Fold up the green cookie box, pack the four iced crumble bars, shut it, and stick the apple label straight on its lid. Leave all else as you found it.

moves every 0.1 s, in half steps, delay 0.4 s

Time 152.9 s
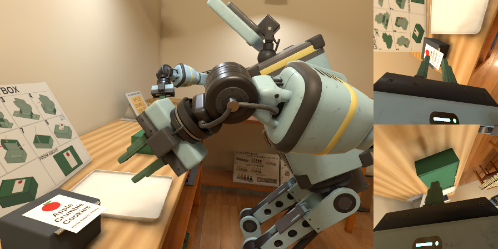C513 R473549537502578437598486486000e539514608 L478546346429566525563575479030e593522344

hold
hold
hold
hold
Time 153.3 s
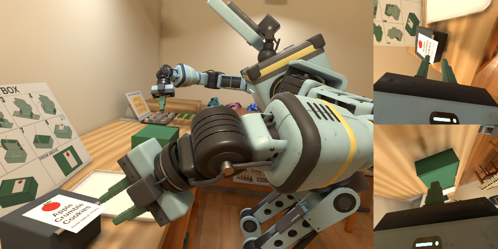C513 R473549537502578438598486486000e539514608 L473560338427564526560577479030e588523343

hold
L479518501
L459534503
L447530509
L451516515500498500500
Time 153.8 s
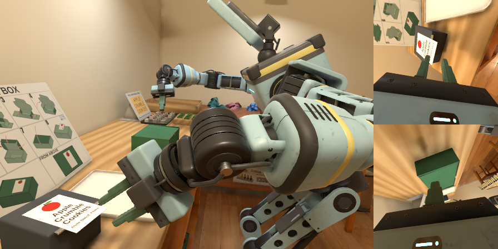C513 R473549537502578437598486486000e539514608 L473560338427564525561577479030e588523343

L465506514
L479500508500500500482
L490492502500500500500
L496484500500500500478
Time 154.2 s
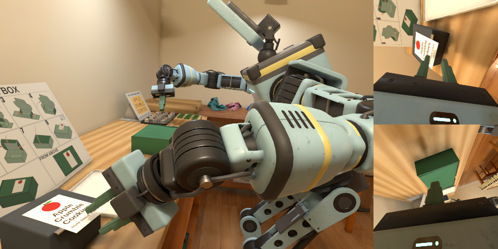C513 R473549537502578438598486486000e539514608 L466565339428564525561577479030e581521343

L490482502
L493496501
hold
hold
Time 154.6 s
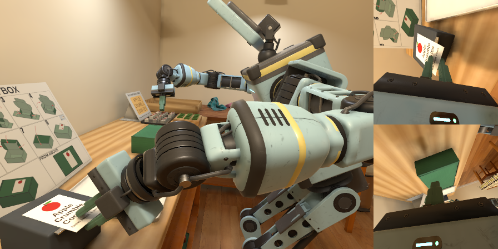C513 R473549537502578438598486486000e539514608 L462565341428565525561576480012e576520343

hold
L498504499
L501498498
L503492499
